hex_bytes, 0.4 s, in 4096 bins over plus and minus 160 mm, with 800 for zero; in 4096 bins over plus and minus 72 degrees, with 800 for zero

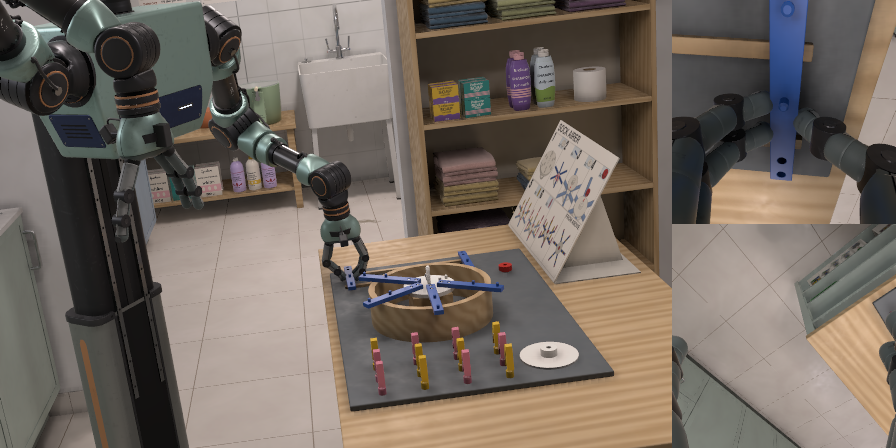R -298 357 1272, 0 100 0, 53 0 85, 126, tips 0 -75 146, 12 74 147, -12 74 147. L -59 757 2012, 6 99 11, -100 7 -5, 12, tips 0 15 145, 12 -15 146, -12 -14 146. Base. Camera 789, -4 30 95, 99 12 0

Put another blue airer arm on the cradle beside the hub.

8008008008008008000008008008008008008008008008008227A76EB7F98017BAFFF8008058028008047F88007F87FE800800800
